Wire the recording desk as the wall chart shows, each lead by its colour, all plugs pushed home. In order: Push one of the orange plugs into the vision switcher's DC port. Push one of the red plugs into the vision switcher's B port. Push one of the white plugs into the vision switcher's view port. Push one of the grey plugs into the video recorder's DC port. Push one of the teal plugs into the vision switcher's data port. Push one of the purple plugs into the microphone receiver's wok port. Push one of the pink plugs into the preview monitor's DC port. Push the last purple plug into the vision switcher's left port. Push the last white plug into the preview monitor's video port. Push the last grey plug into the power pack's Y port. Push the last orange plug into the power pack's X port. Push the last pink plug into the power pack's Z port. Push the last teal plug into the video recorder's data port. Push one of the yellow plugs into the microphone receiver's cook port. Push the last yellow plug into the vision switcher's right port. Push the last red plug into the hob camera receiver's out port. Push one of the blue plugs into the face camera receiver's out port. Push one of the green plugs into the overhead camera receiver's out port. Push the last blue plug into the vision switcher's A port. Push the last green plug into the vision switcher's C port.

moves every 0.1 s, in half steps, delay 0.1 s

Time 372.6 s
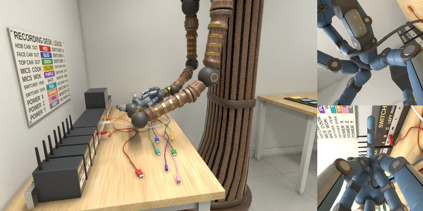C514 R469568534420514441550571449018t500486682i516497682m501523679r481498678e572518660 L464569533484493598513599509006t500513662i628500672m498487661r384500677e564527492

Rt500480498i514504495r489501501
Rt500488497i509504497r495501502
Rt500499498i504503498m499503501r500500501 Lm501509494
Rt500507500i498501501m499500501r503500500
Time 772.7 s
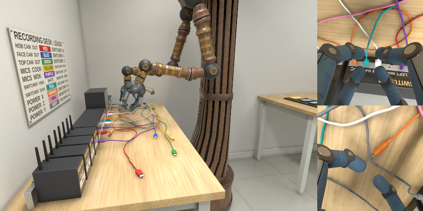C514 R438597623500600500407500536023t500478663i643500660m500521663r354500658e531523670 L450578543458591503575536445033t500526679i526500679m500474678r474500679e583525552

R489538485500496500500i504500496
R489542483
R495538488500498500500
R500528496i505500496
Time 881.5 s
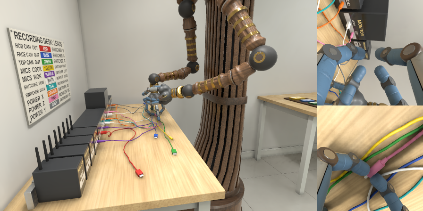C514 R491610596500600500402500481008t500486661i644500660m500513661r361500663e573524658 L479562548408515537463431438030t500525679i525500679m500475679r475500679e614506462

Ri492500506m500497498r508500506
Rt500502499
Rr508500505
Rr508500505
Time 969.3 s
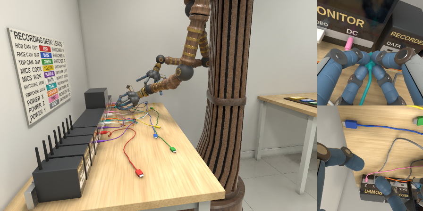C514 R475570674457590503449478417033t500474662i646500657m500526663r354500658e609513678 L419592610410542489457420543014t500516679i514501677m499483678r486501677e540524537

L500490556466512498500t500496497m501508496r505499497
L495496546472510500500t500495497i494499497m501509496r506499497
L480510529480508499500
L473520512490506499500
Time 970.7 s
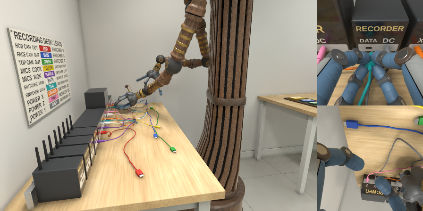C514 R475570674457590503449478417033t500474662i646500657m500526663r354500658e609513678 L413595622409539487463435566014t500516678i514501677m499483679r486501678e524515555

hold
hold
L508496499
L516494499
L520492501
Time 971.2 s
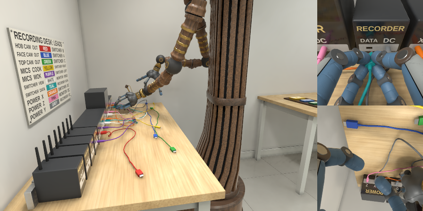C514 R475570674457590503449478417033t500474662i646500657m500526663r354500658e609513678 L413595622409539487463435566014t500516678i513501677m499483679r486501678e525515554

L524488500
L530478502
R500498494t500502500m500499500 L534470500502500500500
R494500474492502497500i498500501m500497498r501500501 L521470485508506503500t500496498i496499498m501507497r505499498
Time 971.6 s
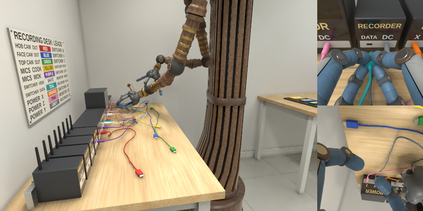C514 R475570674457590503449478417033t500474662i646500657m500526663r354500658e609513678 L419592623409539487463435566014t500516679i514501677m499483679r486501678e531519549

R487502451483504493500i500499500m500499500r500500499 L500474466515512509500t500495497i495499497m501508496r506499497
R477502429475506492500i500500501m500498499r501500500 L482482445519516513500i494499497m501509496
R468498414467508490500t500500501i501500499m500501501r498500498 L477484431523520514500t500494497m501509495r507500496
R464490408465506488500r497500497e435530458 L495480426527524514500
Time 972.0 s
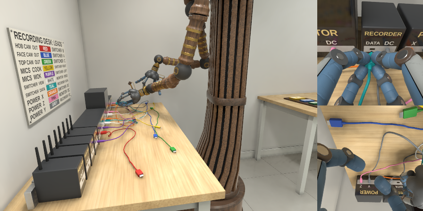C514 R472571665461592494445471421029t500475662i646500657m500524662r357500661e603517674 L419587617407536497470428562013t500516678i513500677m499483679r486500678e539524538

R462482408465504488500i501500499m500501501r497500497 L519476427527524514500i494500497
R460476412463500490500i505500496r495500496 L550472433527522510500
R456472417463498492500i505500496r497500497 L574470441528520506500
R453466425463496492500i502500498 L589470454530516502500
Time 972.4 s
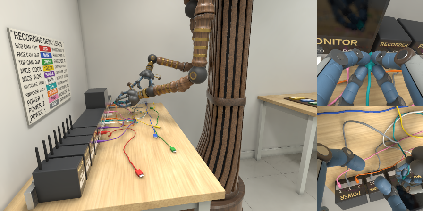C514 R463568644468590470440456433030t500475663i644500660m500525663r359500662e589523664 L422582603406528519485415550013t500516678i513500677m499483679r486501677e561528523

R451462431463494492500r496500496 L596474463532512500500
R450458439464492496500i501500499r495500496 L594474472534508496500
R450456449466490498500 L591474478534508492500
R451456461466490500500 L583472480534506492500
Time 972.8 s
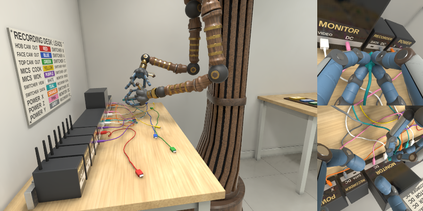C514 R453559628474579445440442445030t500475663i644500660m500525663r358500661e571527650 L442576595409523534487405530013t500516678i513500677m499483679r486501677e585525513

R452456469464490502500 L575476481535504490500
R456458477464490506500 L563478484535504490500
R459460487466490508500 L555480484533506488500
R462464495467490510500 L549484485533506488500
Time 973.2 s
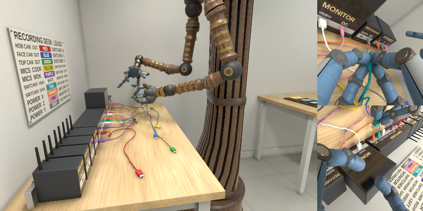C514 R441548620478558422446426460030t500475663i645500659m500525663r354500658e549526636 L459570591413521544478402503013t500516678i513500677m499483679r486501677e598519497

R466466500467490514500 L545488483533506486500
R470472504469492516500 L537488483533508486500
R475478510469494516500 L529492486529506486500
R481484513469494518500e464490508 L506498502519504491500
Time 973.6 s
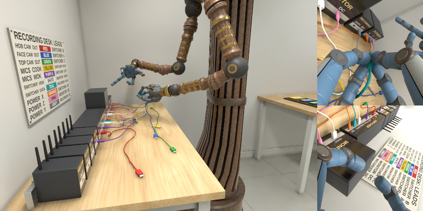C514 R434542620479538410456414474030t500475663i645500659m500525663r354500657e539523633 L467568588417519552468407483013t500516678i513500677m499483679r486501677e595516483

R487490517469496520500e478494524 L487502513510502495500
R497504520471498522500e492498529 L487502513t500496498i495500497m501508496r505499497
R509520519472498524500e496500524 L496500506t500497498i497500498m501506497r504499498
R531542512473498522500e503502516
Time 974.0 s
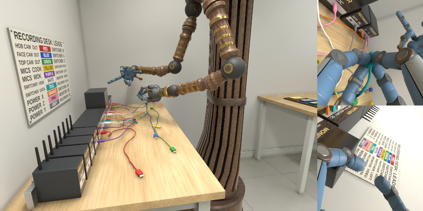C514 R431539623479513403470405494030t500475663i645500659m500525663r354500657e534522636 L466568589419518555463411475013t500516678i513500677m499483679r486501677e590517480

R548560503479496519500
R564572494487494515500
R571576489495492510500
R577574485498492506500
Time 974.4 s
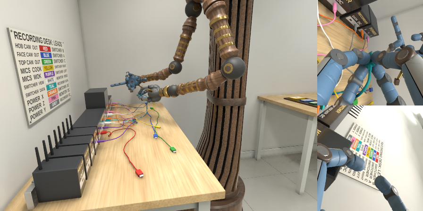C514 R442553624483493402486401509030t500475663i645500659m500525663r354500657e537523640 L467568589419518555463410475013t500516678i514500677m499483679r486500678e590517480

R579568481500490502500e541510513
R578562475502488500500
R570552465504490500500
R540528443502494500500
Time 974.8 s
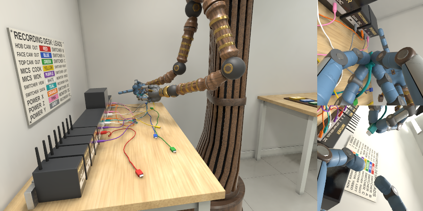C514 R457566620489492401487401509030t500475663i645500659m500525663r354500657e544525642 L467568589419518555463410475013t500516678i514500677m499483679r486500678e590517480

R513506429
R500496438
R499496460
R499496480
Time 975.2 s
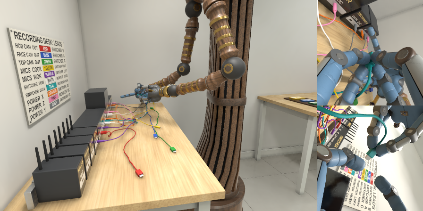C514 R462570607492493401487401508030t500475663i645500659m500525663r354500657e552526641 L467568589419518555463410475013t500516678i514500677m499483679r486500678e590517480

hold
hold
hold
hold
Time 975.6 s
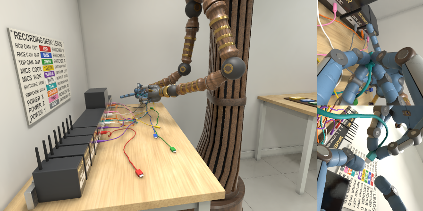C514 R461569604492493401487401508030t500475663i645500659m500525663r354500657e553527641 L467568589419518555463410475013t500516678i514500677m499483679r486500678e590517480

hold
hold
L504500502
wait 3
R501498492508498497500
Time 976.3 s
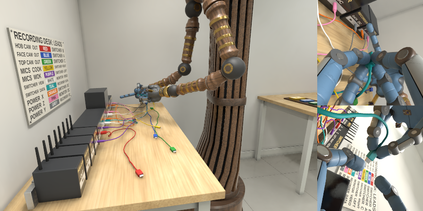C514 R461569604492493401487401508030t500475663i645500659m500525663r354500657e553527641 L467568589419518555463410475013t500516678i514500677m499483679r486500678e590517480

R501496486516496493500
R501492480521496489500
R500490476525496486500
R498490472525496486500
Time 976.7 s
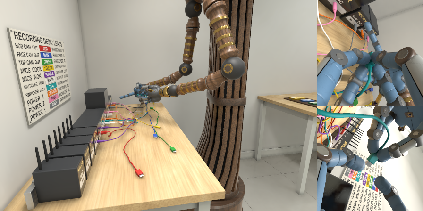C514 R461569601494504400481402498030t500475663i645500659m500525663r354500657e557527641 L467568589419518555463410475013t500516678i514500677m499483679r486500678e590517480

R498492472521496489500
R500498476514498495500
R502502476
R503504478500500500500
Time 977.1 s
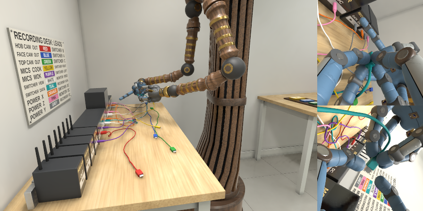C514 R461569596498520402474405482030t500475663i645500659m500525663r354500657e560527641 L467568589419518555463410475013t500516678i514500677m499483679r486500678e590517480

R501502480
R501502488
R502500496
hold
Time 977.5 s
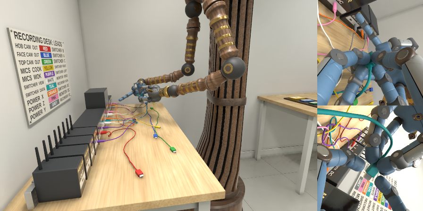C514 R461570592498520402474405481030t500475663i645500659m500525663r354500657e561527641 L467568589419518555463410475013t500516678i514500677m499483679r486500678e590517480

Rt500503500i501500499m500497500
Rt500505500m500495500
Rt500505500m500495500
Rt500505500m500495500
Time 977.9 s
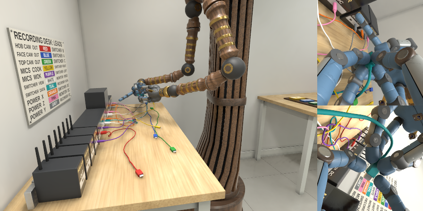C514 R461570592498520402474405482022t500480663i644500659m500521663r354500657e561527641 L467568589419518555463410475013t500516678i514500677m499483679r486500678e590517480

Rt500505500m500495500
Rt500505500m500495500
Rt500506500m500495500
Rt500502498m500497497r501500501
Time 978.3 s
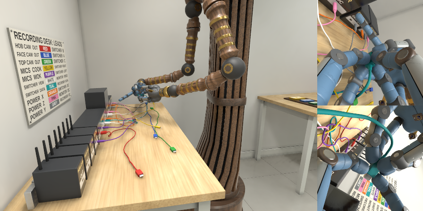C514 R461569592498520402474405482014t500484664i644500659m500518664r354500657e561527641 L467568589419518555463410475013t500516678i513500677m499483679r486500678e590517480

Rt500503496i499500501m500493494r504500503
Rt500505494i494500505m500489491r507500506
Rt500506495i491500507m500490493r508500506
Rt500506496i491500507r508500506
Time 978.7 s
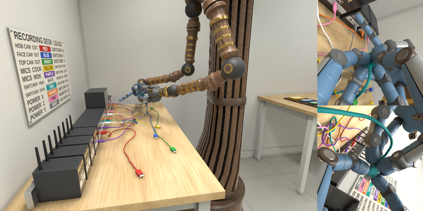C514 R461569592498520402474405482012t500485662i641500662m500516662r360500663e561527641 L467568589419518555463410475013t500516678i513500677m499483679r486500678e590517480

Ri492500506r508500506
Ri492501506r508500505 Lt500496498i495500498m501507496
Ri492501506r508500505 Lt500495498m501508496r506500497
Rr508500505 Lt500494498i494500497m501509496
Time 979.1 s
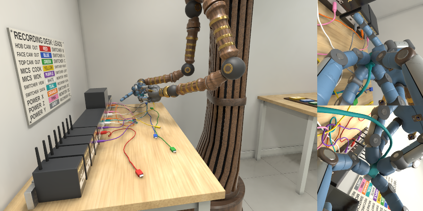C514 R461569592498520402474405482012t500485662i638499664m500516662r369500669e560527641 L467568589419518556463411475013t500516678i513500677m499483679r486500677e590517480

Ri492501506r508500505
Rr509500505 Lm501509495
Lt500494497i493500497m501510495r507499497
Ri492501505r506500503
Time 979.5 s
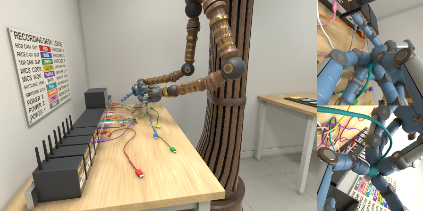C514 R461569592498519402474405482012t500485662i636499666m499516662r379500675e560527641 L467568589419518556463411475013t500516679i513500677m499484679r486501678e590517480

hold
hold
Ri492501505r502500501 Lt500498498i498500498m501505497r502499498
Lt500506500i507500500m501496499r493499500
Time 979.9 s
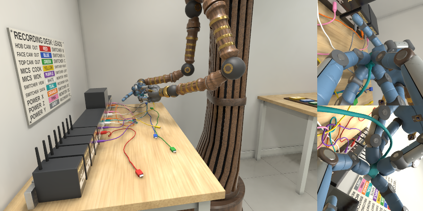C514 R461570592498520402475405482012t500485662i634499667m499516662r383500677e560527641 L467568589419518556463411475013t500516679i513500678m499483679r486501678e590517480

Lt500511500i513500501m501490500r487499501
Lt500511500i514499501m501489500r486500501
Lt500506501i509499502r488500502
Ri492501505 Lt500502500m500497500r492500501
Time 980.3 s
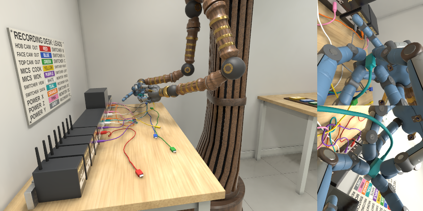C514 R461570592498520402475405482012t500485662i634499667m500516662r384500677e560527641 L467568589419518556463411475033t500527678i525500678m500474678r475501678e590517480

Li501500500r494499501
hold
Ri492502505 Lr498499500
Lr500499500
L504500502500500502500r501499500
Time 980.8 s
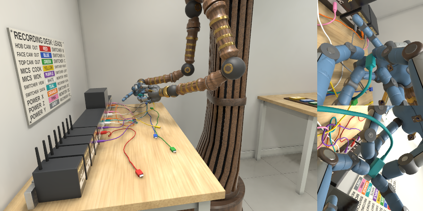C514 R461570592498519402475405482012t500485662i632498668m500516662r384500677e560527641 L467568589419518556463411475035t500527679i527500679m500473678r469501679e590517480

hold
Ri492502505 Lr501498500
L504498500r501498500
L516496493r501498500
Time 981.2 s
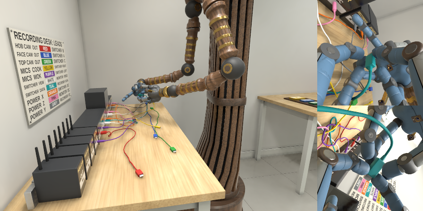C514 R461570592498520402475405482012t500485662i631498669m500516662r384500677e560527641 L467568589419518556463411475035t500527679i527500679m500473678r471500679e589517479

Ri492502505 L525494486
Ri492502505 L529494484504498498500
L529496486510498495500r500499500
L525496490519496491500r500499500
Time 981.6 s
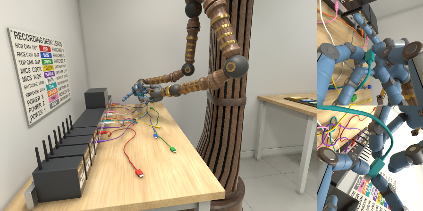C514 R461570592498520402475405482012t500485662i625498673m500516662r384500677e561527641 L471567587419518556461412472035t500527679i527500679m500473678r472500679e592515476

L520494497525496486500r500499501
L518496499527496484500
L518496499527494486500
L514496499523496488500r501501499
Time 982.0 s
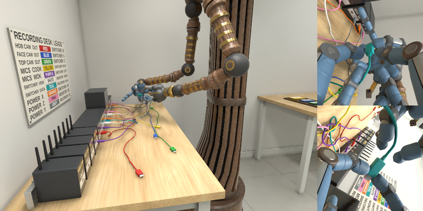C514 R461569592498520402474405482012t500485662i622500675m500516662r384500677e561527641 L475566585419517556453423455035t500527679i527500679m500473678r472499679e590513470

L510498499515498491500
L506498500508498495500m499500500
Lm499500501
hold
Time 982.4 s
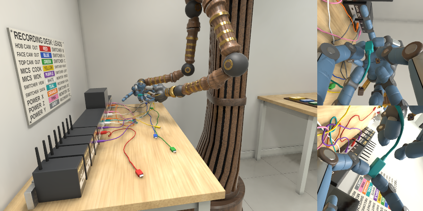C514 R461569591498520402474405482012t500485662i622500675m500516662r384500677e561527641 L477566585419515556450431447035t500527679i527500679m500473679r473500678e587512468

L502500500
hold
hold
hold
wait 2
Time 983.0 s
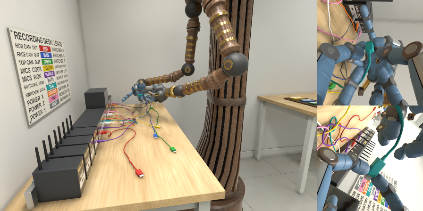C514 R461569592498520402474405482012t500485662i622500675m500516662r384500677e561527641 L477566585419515556451431447035t500527679i527500679m500473679r473500678e587512468

hold
Lm499500499
hold
hold
hold
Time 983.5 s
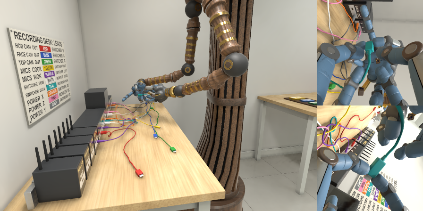C514 R461569592498520402474405482012t500485662i622500675m500516662r384500677e561527641 L477566585419515556451431447035t500527679i527500679m500473679r473500678e587512468

hold
hold
hold
hold
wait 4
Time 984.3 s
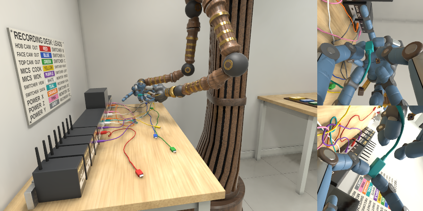C514 R461569592498520402474405482012t500485662i622500675m500516662r384500677e561527641 L477566585419515556451431447035t500527679i527500679m500473679r473500678e587512468

Lm500500501
hold
hold
Lm500501500
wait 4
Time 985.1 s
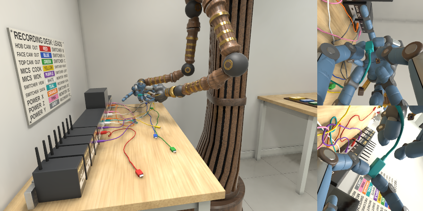C514 R461569592498520402474405482012t500485662i622500675m500516662r384500677e561527641 L477566585419515556451431447035t500527679i527500679m500473679r473500678e587512468

Lm499500499
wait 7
R502500500490502505500 L494500498502510500500
R502500500483504509500 L486500497502518500500
R500500502483504509500 L480502495502522498500e435490458
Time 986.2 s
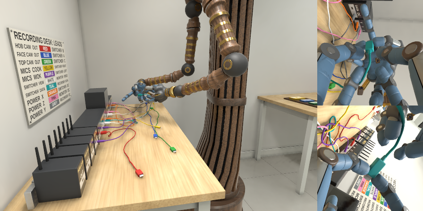C514 R461569591497517401475404484012t500485662i622500675m500516662r384500677e561527641 L476566585420515558449431448035t500527679i527500679m500473679r473500678e585512466

R500500500484504507500 L478502495504524498500m500500501e423486455
R504500500484504507500 L478502499504522498500
R504500502483504509500 L479502509502512500500m501500500
R504500502481504511500 L479502519t500498500i498500500m500502499r501500500
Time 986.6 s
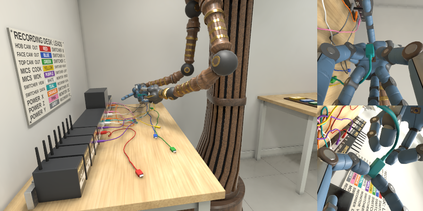C514 R460569591493504400481402497012t500485662i622500675m500516662r384500677e560527641 L471567585431515571440433456036t500527679i527500679m500472679r473500678e569509457

L482502523t500498499i496500498m500506497r504500498
L486502523498500500500t500498500i498500500m500502499r501500500
L491500513t500498499i497500499m500504498r503500499
Lt500495498i492500497m500508497r508500497
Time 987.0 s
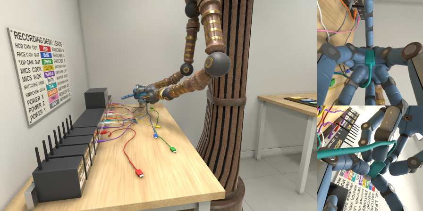C514 R461569591491495400486401506012t500485662i622500675m500516662r384500677e558527641 L467568589433515572440433457030t500526678i524500678m500476678r475500677e565511460

Lt500499500i499500500m500501500r501500500
Lt500497499i496500498m500504498r504500498
Lt500503502i505500503m500495503r495500503
Lt500500501i502500502m500498502r498500502
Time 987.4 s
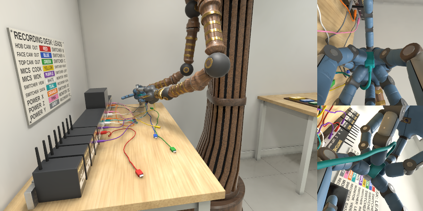C514 R461569591492495400486401506012t500485662i622500675m499516662r384500677e558527641 L466568590432515572440433457024t500522677i520500676m500479676r479500676e565512460

L500500502t500495501i496500502m500504502r504500502
Lt500496500i498500500m500502500r502500500
Lt500497498i494500497m500506497r506500497
Lt500499500i497500500m500502500r502500500
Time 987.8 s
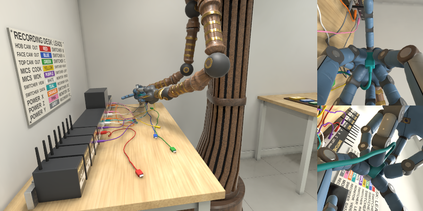C514 R461569591492495400486401506012t500485662i622500675m499516662r384500677e558527641 L466568590432515572440433457021t500520678i521500679m500479679r480500679e565512461

Lt500497501i501500501m500503501r503500501
Lt500498501i502500501m500498501r497500501
Lt500501500i499500500m500501500r501500500
Lt500497498i492500497m500507497r506500497
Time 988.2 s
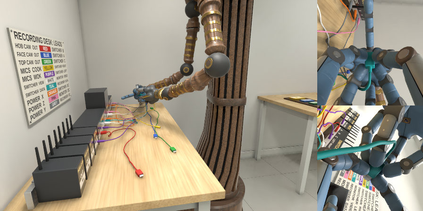C514 R461569591492495400486401506012t500485662i622500675m499516662r384500677e558527641 L466568590432515572440433457019t500518679i520500679m500480679r480500679e565512461

Lt500495497i490500496m500510496r509500496
hold
hold
hold
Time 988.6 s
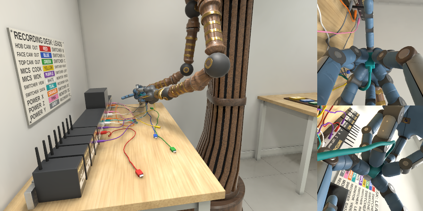C514 R461569591492495400486401506012t500485662i622500675m500516662r384500677e558527641 L466568590432515572440433457016t500518678i518501679m500482679r483500678e565512461

hold
L502498504
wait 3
Lt500493497i489499494m500511494r510500495
Li488499494m500512494r511500495
hold
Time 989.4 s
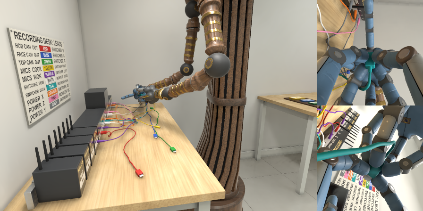C514 R461569592492495400486401506012t500485662i622500675m500516662r384500677e558527641 L466568590432515572440433457016t500518678i518501679m500482678r483500678e565512461

Lt500493496
Li488499494r511500494
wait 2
Rt500503498m501495497
Rt500500501m500499500 Lt500494497i489499495m499510495r509500495
Rt500499500m500501500 Li490499495
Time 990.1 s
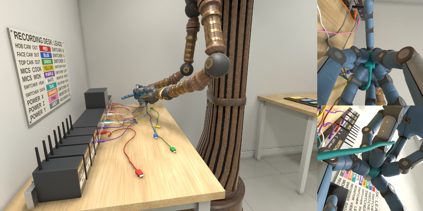C514 R461569592492495400486401506012t500485662i622500675m500517662r384500677e558527641 L466568590432515572440433457016t500517678i518501679m500482679r483500678e565512461

Rt500498500m500501500
Rt500497499m500502499 Lm500509495r508500496
Rt500497500m500503500
Rt500491501i510500494m500508500r488500493
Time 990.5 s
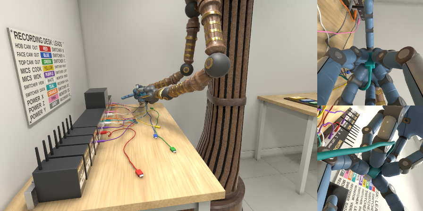C514 R461569592492495400486401506015t500484661i622500675m499518662r384500677e558527641 L466568590432515572440433457016t500518678i518501679m500482679r483500678e565512461

Rt500490502i514500491m500509501r483500490
Rt500490502i514500490m501508501r477500486 Lt500495497
Rt500498501i512500491m501506502r482500488
Rt500502500i511500491r488500491 L502500502
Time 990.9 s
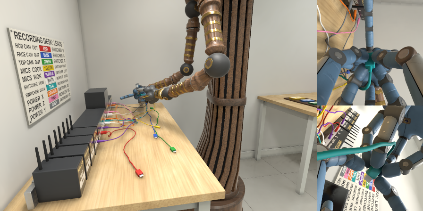C514 R461569591492495400486401506032t500473663i634500667m500525661r367500668e558527641 L466568590432515572440433457016t500518678i517500679m500482678r483501678e565512461

Rr495500495
R503500510t500500499i506500495m500501501r496500497
R504500526t500499500m500498500r497500497
R499496546502500502500
